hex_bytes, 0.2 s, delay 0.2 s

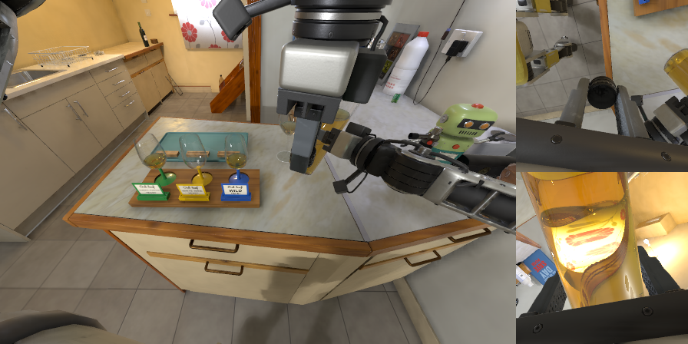R 148 226 385, -50 13 85, -80 -44 -40, 73. L 60 138 179, 0 100 0, 43 0 90, 31. Base. Head 12 44. Camera 406, 0 69 72, 100 0 0

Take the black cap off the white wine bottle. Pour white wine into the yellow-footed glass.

91CA2484B6E18A19186EF81D78777980F7F67D1CFA800800800800800
